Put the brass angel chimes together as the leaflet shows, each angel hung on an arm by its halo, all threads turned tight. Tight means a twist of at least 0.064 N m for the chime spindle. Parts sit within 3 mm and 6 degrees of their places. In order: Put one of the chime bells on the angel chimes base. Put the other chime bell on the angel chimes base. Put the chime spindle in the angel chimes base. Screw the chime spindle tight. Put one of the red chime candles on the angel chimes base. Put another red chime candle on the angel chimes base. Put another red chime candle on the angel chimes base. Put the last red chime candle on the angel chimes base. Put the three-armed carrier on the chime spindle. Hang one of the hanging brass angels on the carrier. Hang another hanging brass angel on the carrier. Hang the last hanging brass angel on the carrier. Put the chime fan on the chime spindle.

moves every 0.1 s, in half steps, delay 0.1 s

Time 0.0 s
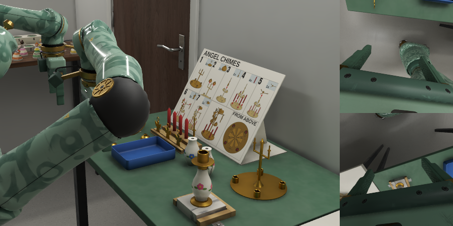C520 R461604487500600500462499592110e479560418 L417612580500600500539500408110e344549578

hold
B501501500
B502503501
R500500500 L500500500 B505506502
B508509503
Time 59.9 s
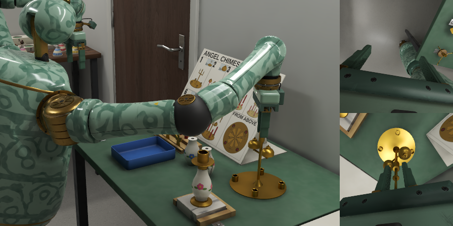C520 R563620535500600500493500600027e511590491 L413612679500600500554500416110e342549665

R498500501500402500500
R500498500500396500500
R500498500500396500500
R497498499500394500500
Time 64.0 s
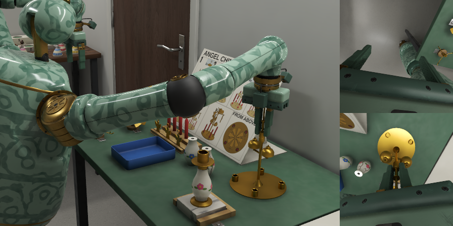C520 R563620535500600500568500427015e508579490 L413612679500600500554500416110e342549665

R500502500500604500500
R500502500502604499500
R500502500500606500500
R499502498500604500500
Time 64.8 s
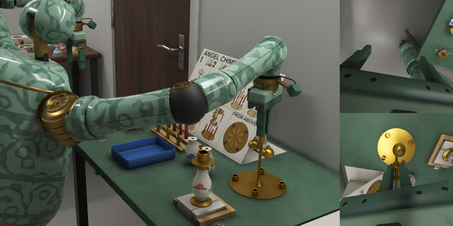C520 R563620535500600500427500432015e509583490 L413612679500600500554500416110e342549665

R499502498500604500500
R500502500500606500500
R500502500500606500500
R499502498500604500500
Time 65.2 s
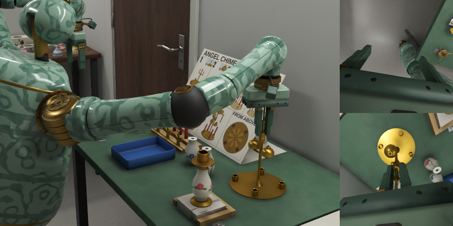C520 R563620535500600500400500494015e510585490 L413612679500600500554500416110e342549665

R499502498500604500500
R497502499500604500500
R498502501500606500500
R498502501500604500500
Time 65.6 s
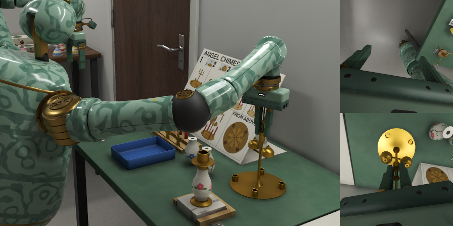C520 R563620535500600500432500574015e511588491 L413612679500600500554500416110e342549665

R500502500500606500500
R500502500500604500500
R500502500502576499500
R498502501502536499500
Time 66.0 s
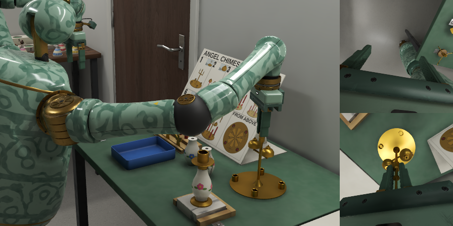C520 R563620535500600500497500600015e511591491 L413612679500600500554500416110e342549665

hold
hold
R500498500500500500500
hold
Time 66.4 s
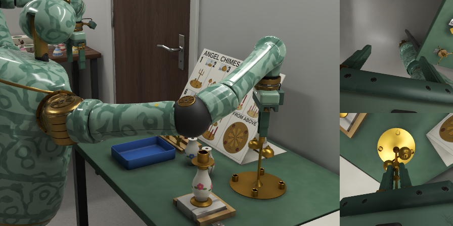C520 R563620535500600500502500600015e511591491 L413612679500600500554500416110e342549665

hold
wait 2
R497498499500500500511
hold
hold
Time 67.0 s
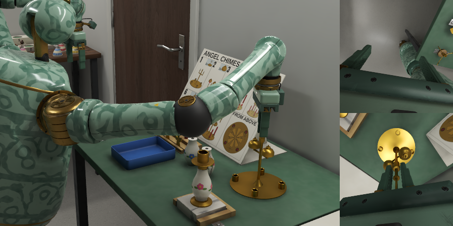C520 R563620535500600500502500600026e511591491 L413612679500600500554500416110e342549665

R500500500
R500500500500478500500
R498500501500436500500
R498500501500406500500
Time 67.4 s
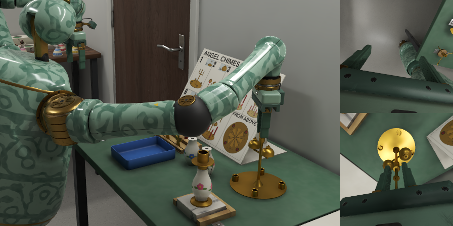C520 R563621535500600500480500598026e511590491 L413612679500600500554500416110e342549665

R497498499500396500500
R499498498500396500500
R500498500500394500500
R498498501500396500500
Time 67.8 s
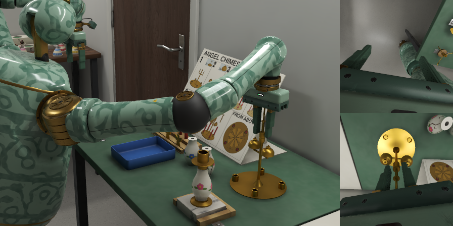C520 R563621535500600500417500555026e510587490 L413612679500600500554500416110e342549665

R500498500500396500500
R499498498499396498500
R499498498499396498500
R499498498500396500500
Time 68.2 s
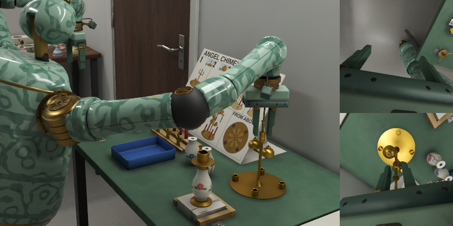C520 R563620535500600500402500480026e510585490 L413612679500600500554500416110e342549665

R498500501500396500500
R498500501500394500500
R499498498500396500500
R499498498500396500500
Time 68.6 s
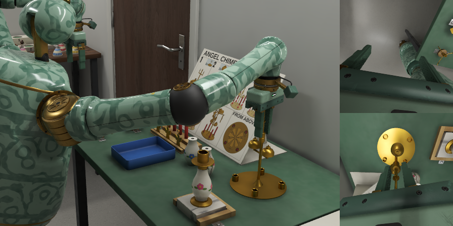C520 R562621535500600500437500422026e509583490 L413612679500600500554500416110e342549665

R500498500500396500500
R500498500500394500500
R497498499500396500500
R497500499499396498500
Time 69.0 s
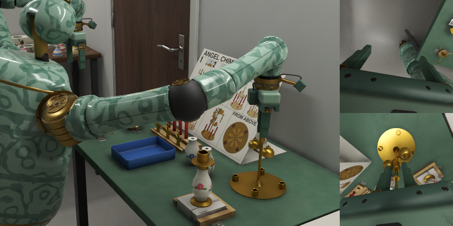C520 R562620535500600500521500402026e508581490 L413612679500600500554500416110e342549665

R500498500500394500500
R500498500500394500500
R500498500500394500500
R499500498500396500500
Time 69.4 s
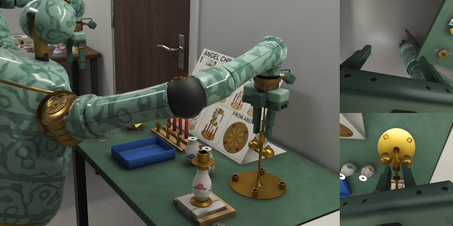C520 R563620535500600500579500438026e508579490 L413612679500600500554500416110e342549665

R497498499500396500500
R497498499500396500500
R498498501500396500500
R500500500500416500500
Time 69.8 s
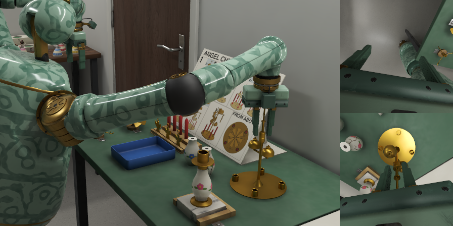C520 R562620535500600500598500521026e507577490 L413612679500600500554500416110e342549665

R500500500500456500500
R499498498
hold
hold
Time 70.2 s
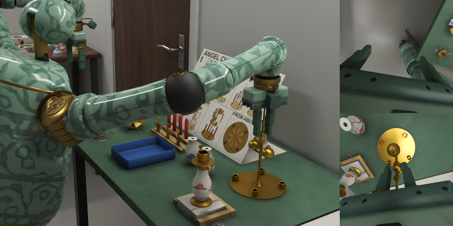C520 R563620535500600500592500540026e507577490 L413612679500600500554500416110e342549665

R500500500500500500475
hold
hold
R497500499
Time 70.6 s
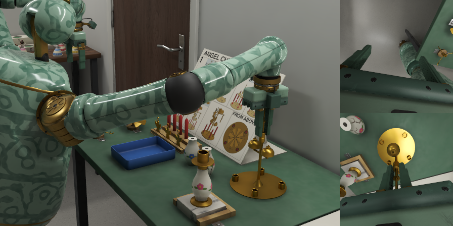C520 R563620535501600500592499540015e507577490 L413612679500600500554500416110e342549665

R497502499
R497504499
R497506499
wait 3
R497506499501520502500
R497506499501562502500
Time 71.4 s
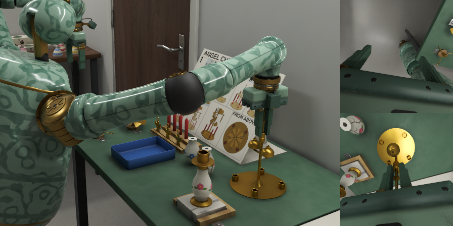C520 R563621535501600500594499535015e507577490 L413612679500600500554500416110e342549665

R497506499501594502500
R497506499501604502500
R497506499500606500500
R498506501500606500500
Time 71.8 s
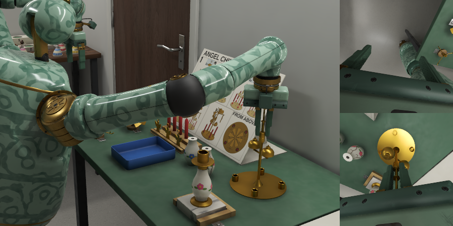C520 R563621535501600500593499463015e508579490 L413612679500600500554500416110e342549665

R498506501501608502500
R498506501501608502500
R499506498500606500500
R499506498500608500500
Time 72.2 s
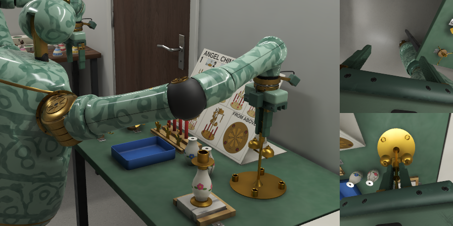C520 R563621535500600500539500408015e508580490 L413612679500600500554500416110e342549665

R499506498500608500500
R498506501500606500500
R498506501500608500500
R500506500501606502500
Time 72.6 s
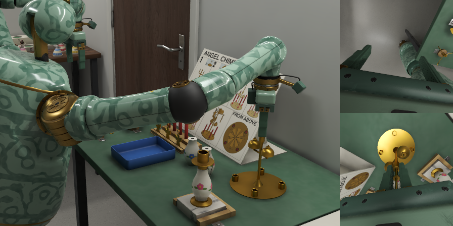C520 R563621535501600500461500408015e509582490 L413612679500600500554500416110e342549665

R500506500503606501500
R499506498502608499500
R499506498500608500500
R498506501501608502500
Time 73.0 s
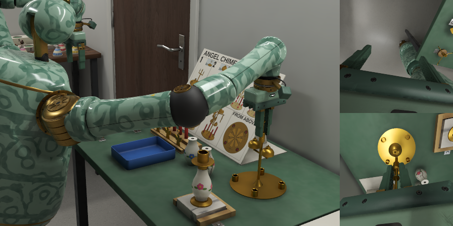C520 R563621535501600500407501464015e510585490 L413612679500600500554500416110e342549665

R498506501501606502500
R498506501501606502500
R498508501500606500500
R498506501500608500500
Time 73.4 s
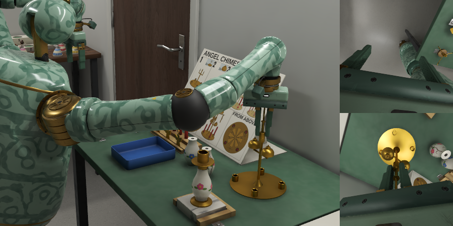C520 R563621535500600500405501531015e510587490 L413612679500600500554500416110e342549665

R498506501501608502500
R500506500501608502500
R499506498501588502500
R497506499500546500500
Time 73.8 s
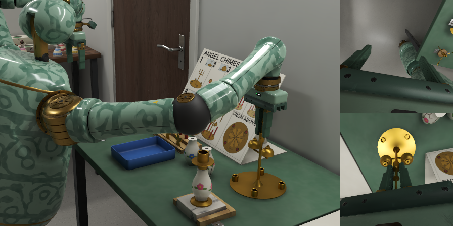C520 R563621535500600500459500591015e511590491 L413612679500600500554500416110e342549665

hold
hold
R500500500500500500500
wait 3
R500500500500500500512
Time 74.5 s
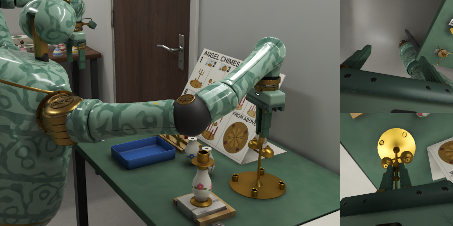C520 R562621535500600500465500594015e511590491 L413612679500600500554500416110e342549665

hold
hold
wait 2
R499492498
R499482498500502500500
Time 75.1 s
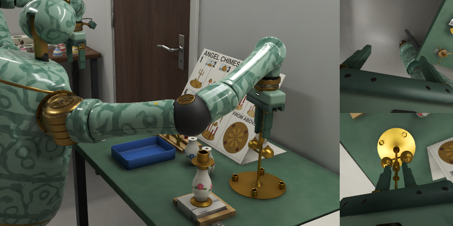C520 R563621535500600500465500594027e511590491 L413612679500600500554500416110e342549665

R498466501500502500497
R498450501e493460509
R498434501e489442517 Le500500500
R497418499e486430524
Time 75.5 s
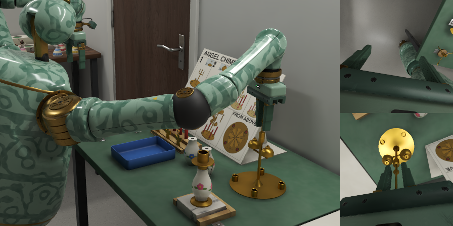C520 R563614535500600500466500594024e510585492 L413612679500600500554500416110e342549665

R499410498e483428534
R498410501e478428540
R484438525500490500500e483448534
R463472556499476498500
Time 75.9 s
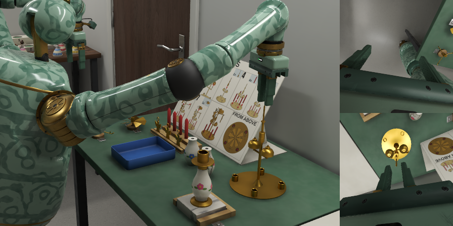C520 R562594536500600501465499594024e506567501 L413612679500600500554500416110e342549665

R449504576498468501500
R445526582500466500500
R446538584500466500500
R445540582500466500500
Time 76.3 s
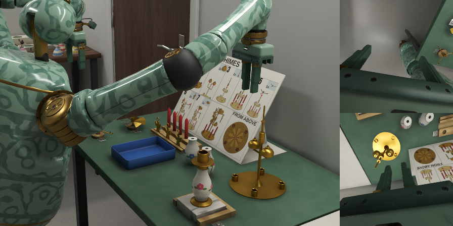C520 R553595550500600500446500584024e507568502 L413612679500600500554500416110e342549665

R445542582501466502500
R447546581503466501500
R447548581503466501500
R446548580501466502500
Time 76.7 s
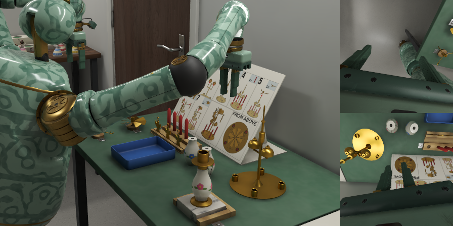C520 R540605570500600500425501566024e511574510 L413612679500600500554500416110e342549665

R446548580501466502500
R448550579502466499500
R450552578502466499500e510540556
R450552578503466501500e506536562
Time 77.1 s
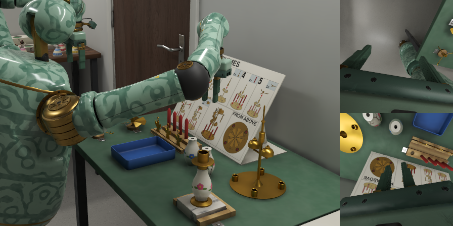C520 R529616587501600499410501544024e513581522 L413612679500600500554500416110e342549665

R452552573503468501500e502534557
R456548565502470499500
R462544554500474500500
R471536543501480502500
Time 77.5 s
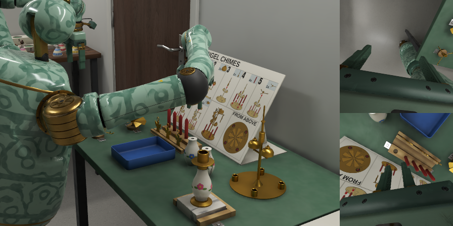C520 R521626601500600500403501525024e513586532 L413612679500600500554500416110e342549665

R481528528503486501500
R488520515502492499500
R496510506502496499500
hold
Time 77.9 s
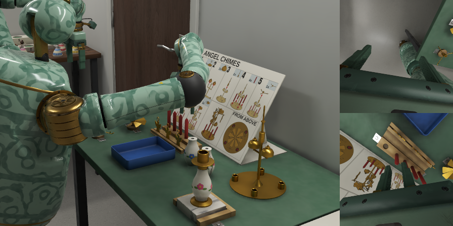C520 R516633608500600500401500513024e512590538 L413612679500600500554500416110e342549665

hold
R499512498
R499528498
R500538500
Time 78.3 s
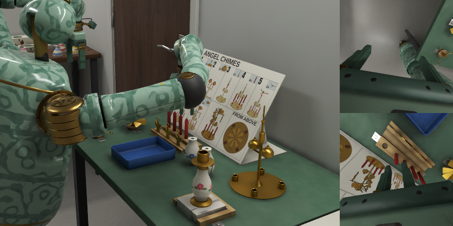C520 R516634609500600500401500513024e512591537 L413612679500600500554500416110e342549665

R500538500
R500528500
R499514498
R497504499
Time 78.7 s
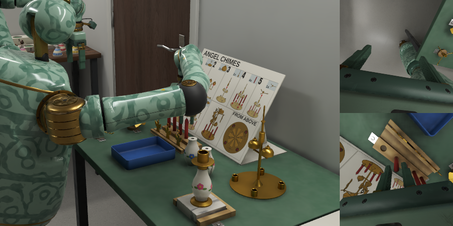C520 R516642609500600500401500513024e513596537 L413612679500600500554500416110e342549665

hold
hold
R500500500500500500477
hold
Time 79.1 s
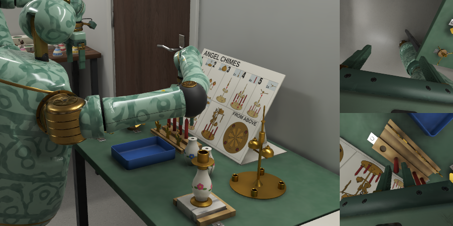C520 R516643609500600500401500513021e513596537 L413612679500600500554500416110e342549665

hold
hold
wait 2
R499484498
R501468497500498500500
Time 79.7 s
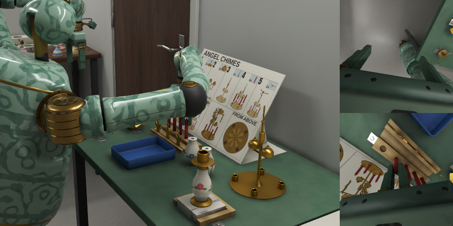C520 R516642608500600500401500513011e513595537 L413612679500600500554500416110e342549665

R516456492500490500500
R534452481500482500500
R554450467500474500500
R567452456499470498500
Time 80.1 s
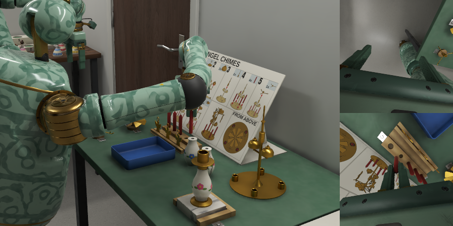C520 R523632605500600500400500500011e513588534 L413612679500600500554500416110e342549665

R572454448499468498500
R573456443499466498500
R572460440500466500500
R572462435498466501500
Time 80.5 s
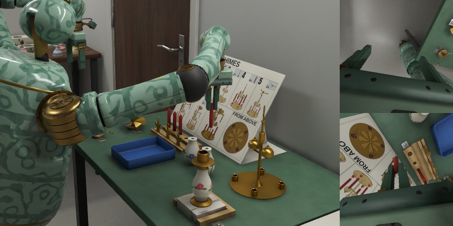C520 R537623594500600501402500478011e513583529 L413612679500600500554500416110e342549665

R571466431497466499500
R567468428499466498500
R564470425499466498500
R562472424499466498500
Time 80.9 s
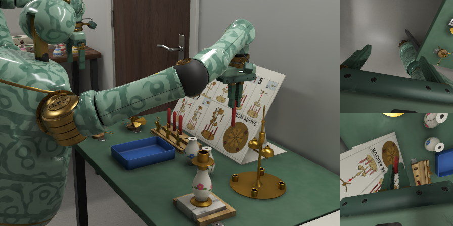C520 R552616579500600500411500454011e512577522 L413612679500600500554500416110e342549665

R560474420499466498500
R557480417499468498500
R552484415500468500500
R549488412500466500500
